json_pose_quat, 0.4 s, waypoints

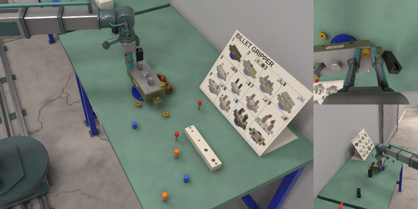R 680 -279 109, 0 0 -100, 9 100 0, 23. Base. Camera 273 -1321 1027, 32 61 -73, 89 -46 0
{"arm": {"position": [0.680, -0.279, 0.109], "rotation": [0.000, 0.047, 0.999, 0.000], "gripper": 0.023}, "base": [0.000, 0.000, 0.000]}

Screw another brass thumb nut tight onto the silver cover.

{"arm": {"position": [0.679, -0.279, 0.110], "rotation": [0.000, 0.095, 0.995, 0.000], "gripper": 0.014}, "base": [0.000, 0.001, 0.000]}
